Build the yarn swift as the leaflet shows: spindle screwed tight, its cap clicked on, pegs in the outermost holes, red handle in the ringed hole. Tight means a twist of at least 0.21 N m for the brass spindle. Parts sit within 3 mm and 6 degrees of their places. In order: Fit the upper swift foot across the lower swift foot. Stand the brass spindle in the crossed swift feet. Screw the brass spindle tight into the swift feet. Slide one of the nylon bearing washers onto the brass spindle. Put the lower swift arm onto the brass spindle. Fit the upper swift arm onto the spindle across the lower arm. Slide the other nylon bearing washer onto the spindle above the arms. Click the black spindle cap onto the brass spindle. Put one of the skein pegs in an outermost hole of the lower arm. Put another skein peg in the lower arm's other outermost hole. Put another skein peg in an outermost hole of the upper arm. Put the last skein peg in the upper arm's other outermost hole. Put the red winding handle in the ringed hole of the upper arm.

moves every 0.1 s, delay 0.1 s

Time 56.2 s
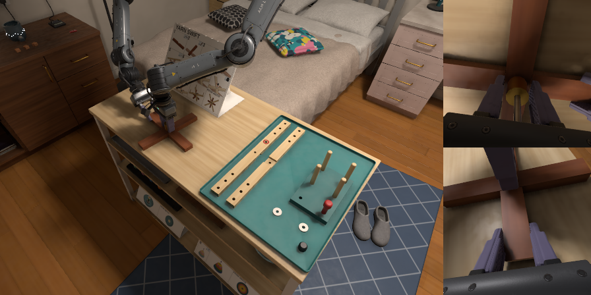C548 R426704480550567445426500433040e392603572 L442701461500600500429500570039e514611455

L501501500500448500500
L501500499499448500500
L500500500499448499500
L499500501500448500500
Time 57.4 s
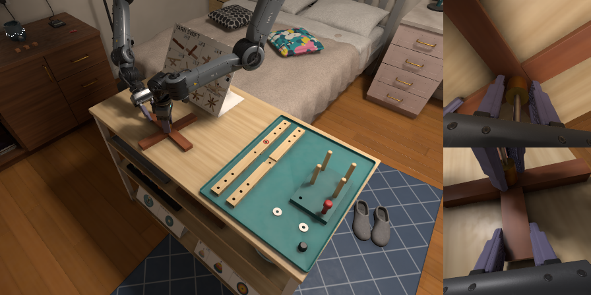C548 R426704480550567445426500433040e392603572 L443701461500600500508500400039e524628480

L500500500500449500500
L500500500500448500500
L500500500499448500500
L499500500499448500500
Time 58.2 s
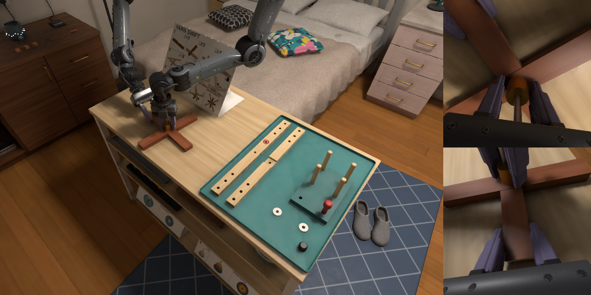C548 R426704480550567445426500433040e392603572 L443701461500600500599500511039e526631492

L500500500499448500500
L500500500499452500500
L501500500500470500500
hold
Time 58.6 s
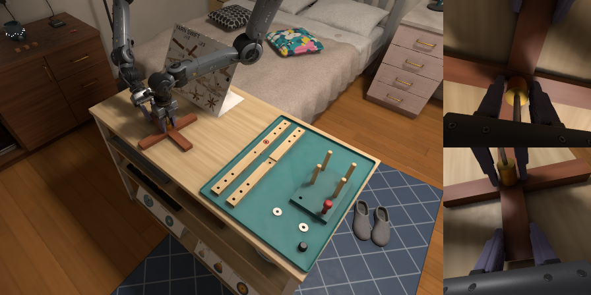C548 R426704480550567445426500433040e392603572 L443701461500600500566500575039e524630495

L500500499
L500500499499501500461
hold
L500500500
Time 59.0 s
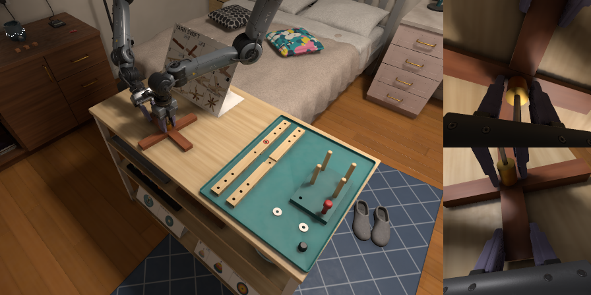C548 R426704480550567445426500433040e392603572 L443701461500600500564500577039e524630495

hold
hold
hold
L500500500500504500500
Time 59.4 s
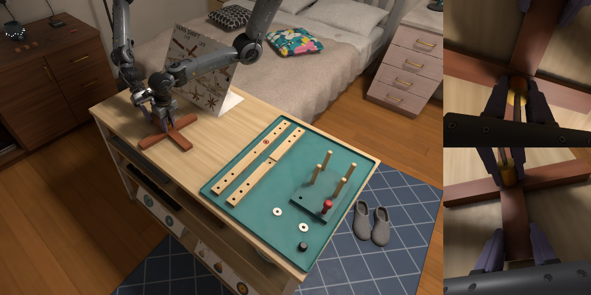C548 R426704480550567445426500433040e392603572 L443701461500600500564500577029e524630495

L499500500500522500500
L499500500500542500500
L500500500500551500500
L500500500500552500500
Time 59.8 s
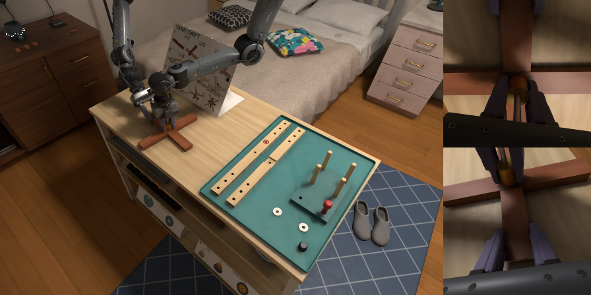C548 R426704480550567445426500433040e392603572 L443701461500600500590500543029e525631494

L500500500500552499500
L500500500500552500500
L500500500500552500500e501498487
L500500500500552500500
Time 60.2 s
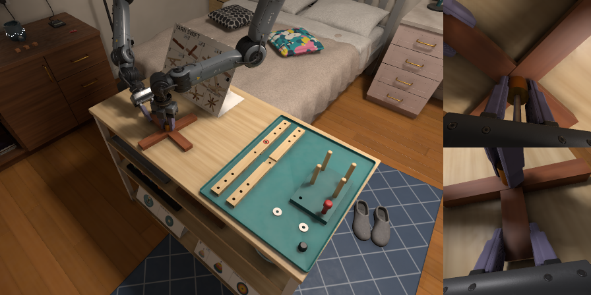C548 R426704480550567445426500433040e392603572 L443701461500600500597500474029e527631491

L500500500500552500500
L500500500500552500500
L500500500500552500500
L500500500500552500500
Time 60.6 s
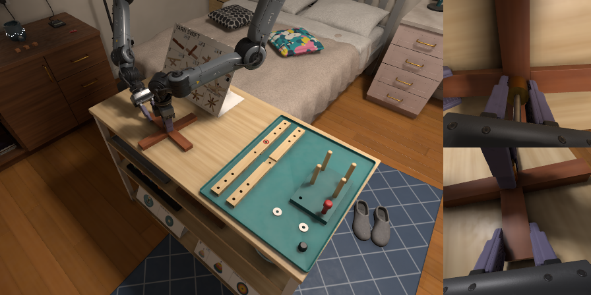C548 R426704480550567445426500433040e392603572 L443701461500600500539500408029e526629485

L500500500500552500500
L500500500500552500500
L500500500500552500500
L500500500500551500500
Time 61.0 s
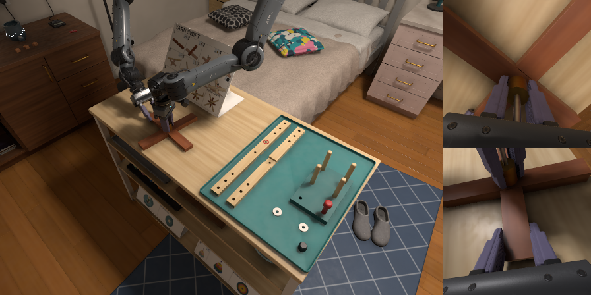C548 R426704480550567445426500433040e392603572 L443701461500600500460500408029e523626477

L500500500500552500500
L500500499500552500500
L500500499500552500500
L500500499500552500500
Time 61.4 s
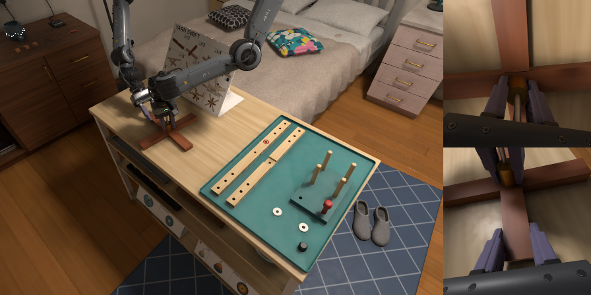C548 R426704480550567445426500433040e392603572 L443701461500600500406500465029e519621468

L500500499500552500500
L500500500500552500500
L500500500500552500500
L500500500500552500500
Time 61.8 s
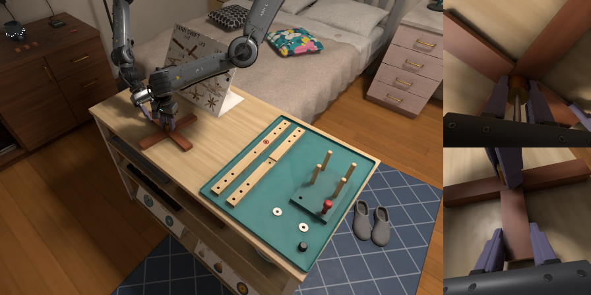C548 R426704479550567445426500433040e392603572 L443701461500600500410500543029e516615459

L499500500500552500500
L499500500500548500500
L499500500500529500500
L500499500500510500500
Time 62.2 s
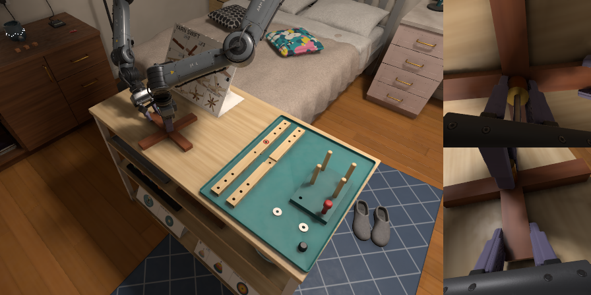C548 R426704479550567445426500433040e392603572 L443701461500600500462500592029e513609454

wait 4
L499499499
hold
hold
L499498500
hold
hold
L499499499500500500510
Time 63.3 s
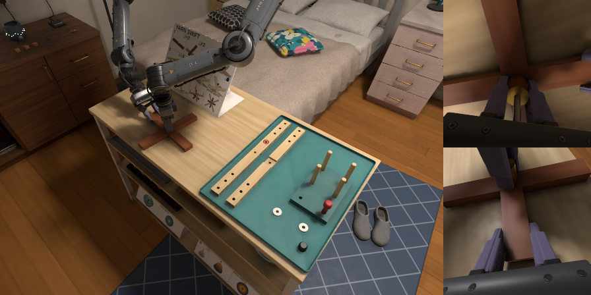C548 R426704480550567445426500433040e392603572 L443701461500600500465500594029e513609453

hold
hold
L500499500
hold
hold
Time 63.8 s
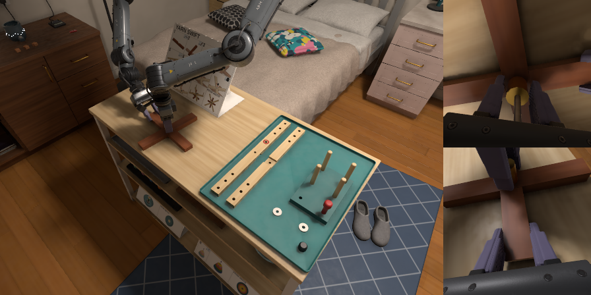C548 R426704480550567445426500433040e392603572 L442701461500600500465500594039e513609453

L500500500500488500500
L500500500500467500500
L501500501500452500500e507514512
L501501501500448500500
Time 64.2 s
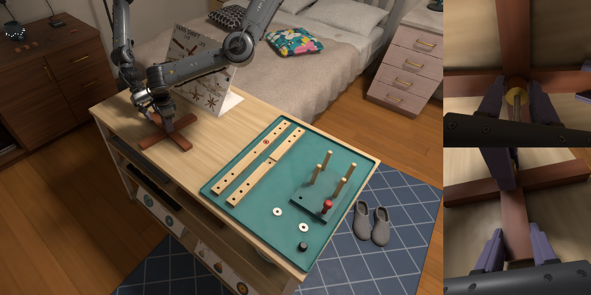C548 R426704480550567445426500433040e392603572 L442701460500600500444500583039e513610454

L501501500500448500500
L500500499500448500500
L500500500500448500500
L500501501500447500500
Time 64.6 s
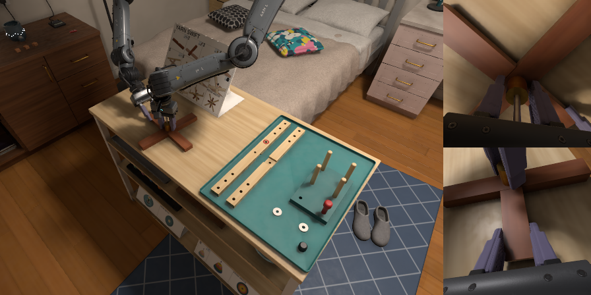C548 R426704480550567445426500433040e392603572 L442701461500600500402500518039e517616460

L500501501500448500500e508514521
L500500500499448500500
L500500500499448500500
L500500500500448500500
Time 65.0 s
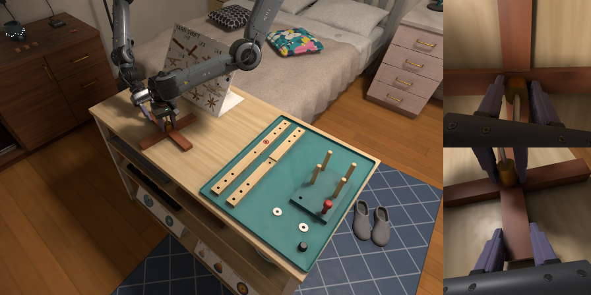C548 R426704480550567445426500433040e392603572 L442701461500600500419500441039e520622469

L500500500500448500500
L500500500500448500500
L500500500500448500500
L500500500499448500500
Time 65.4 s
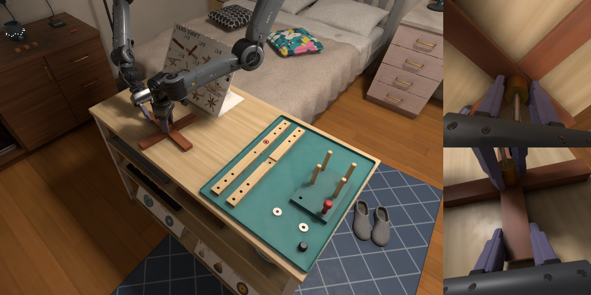C548 R426704480550567445426500433040e392603572 L442701461500600501487501401039e523627478

L500500500499448500500
L500500500499449500500
L500500500500449500500
L500500500500448500500
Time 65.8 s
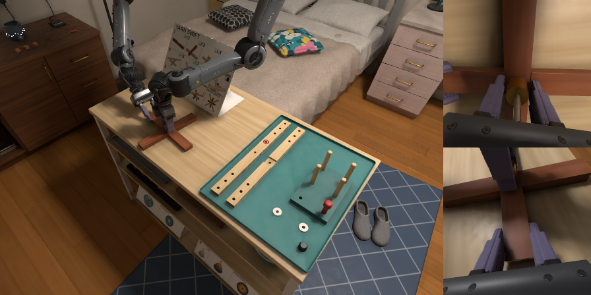C548 R426704480550567445426500433040e392603572 L443701461500600500563500422039e526629486

L500500500499448500500
L500500500499448500500
L500500500499448500500
L500500499500449500500
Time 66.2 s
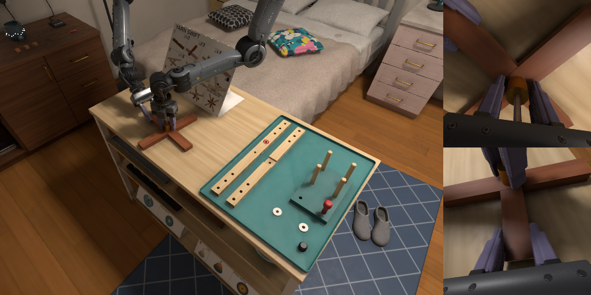C548 R426704480550567445426500433040e392603572 L443701461500600500600500491039e526630491

L500500500500448500500
L500500500499448500500
L500500500499460500500
L500500499500482500500
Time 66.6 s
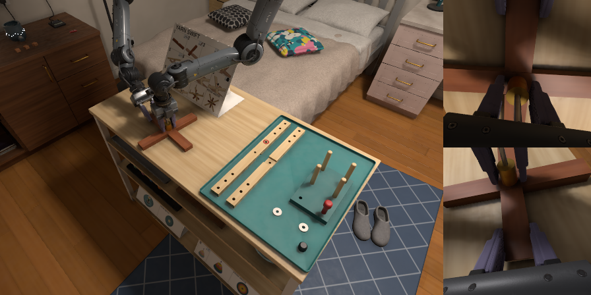C548 R426704480550567445426500433040e392603572 L442701461500600500575500566039e524630495

L500500500500496500500
hold
L500500500500501500493
hold
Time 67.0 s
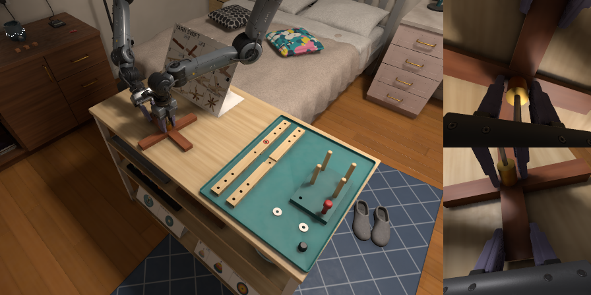C548 R426704480550567445426500433040e392603572 L443701461500600500563500577039e524630495

hold
hold
L500500500500500500493
hold
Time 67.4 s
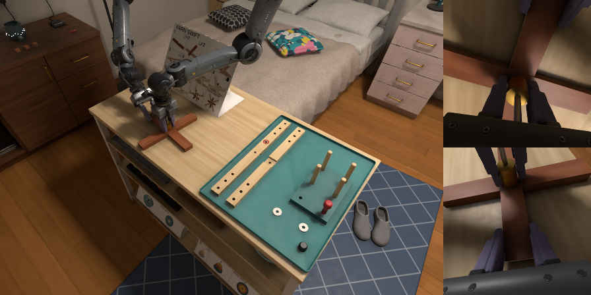C548 R426704480550567445426500433040e392603572 L442701461500600500564500577029e523630495

L500500499500500500493
hold
L500500499499512500500
L500500499499533500504
L500500500500547500500
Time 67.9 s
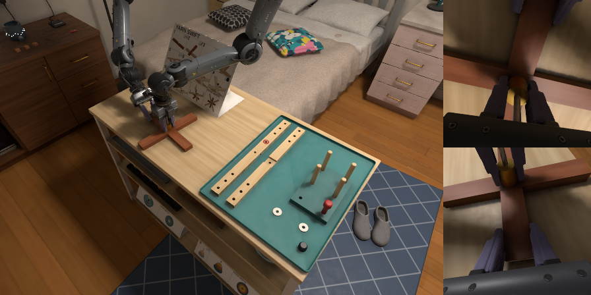C548 R426704480550567445426500433040e392603572 L442701461500600500574500567029e524630495

L500500500500552500500
L500500500500554500500
L500500499500554500500
L500500500500553500500
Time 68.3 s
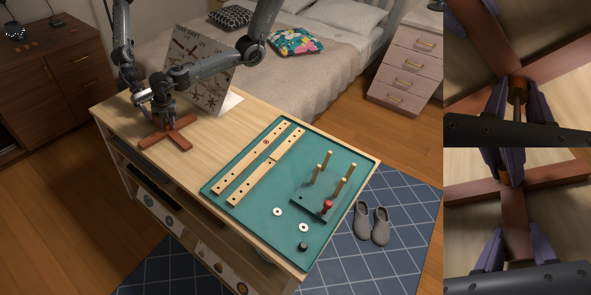C548 R426704480550567445426500433040e392603572 L443701461500600500600500494029e526630492

L500500500500553500500e500498486
L500500500500553500500
L499500500500553500500
L499500500500553500500
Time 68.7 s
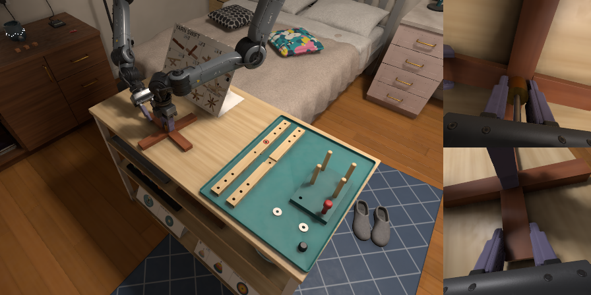C548 R426704480550567445426500433040e392603572 L443701461500600500565500424029e526630487

L499500500500553500500
L499500500500553500500
L499500500500552500500
L499500500500552500500
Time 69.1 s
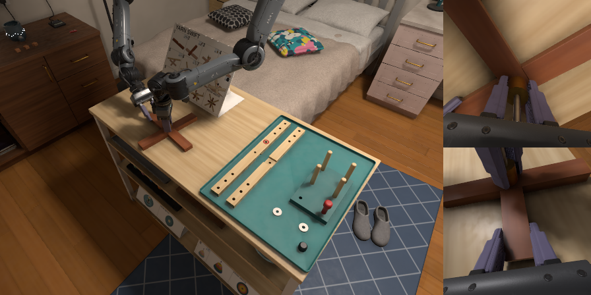C548 R426704480550567445426500433040e392603572 L443701461500600500490500400029e524627480

L499500500500553500500
L499500500500553500500
L500500501500553500500
L500500501500553500500
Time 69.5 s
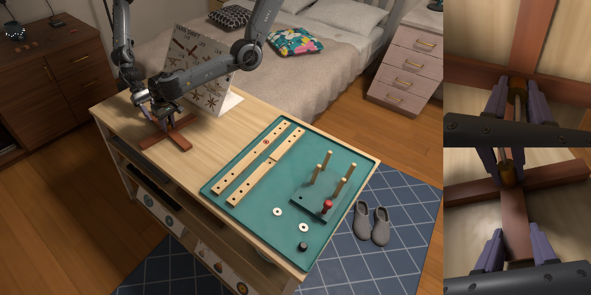C548 R426704480550567445426500433040e392603572 L443701461500600500421500438029e520623471

L500500500501553500500
L500500500501547500500
L500500500500538500500
L500500501500532500500
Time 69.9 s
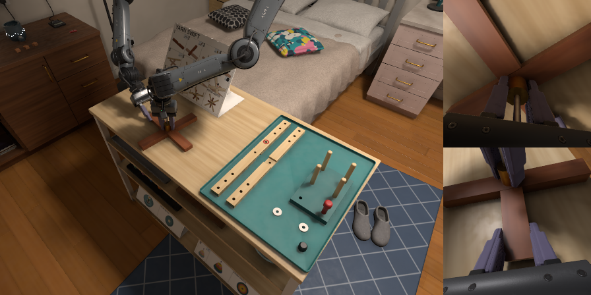C548 R426704479550567445426500433040e392603572 L442701460500600500400500508029e517617462

L500500501500530500500
L500500501500530500500
L500500500500531500500
L500500500500524500500
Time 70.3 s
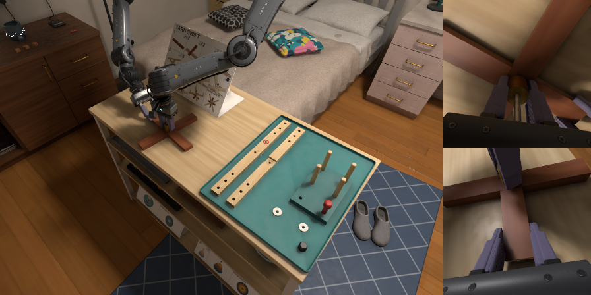C548 R426704480550567445426500433040e392603572 L443701461500600500415500552029e516614458

L500500500500512500500
hold
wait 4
L500501500
hold
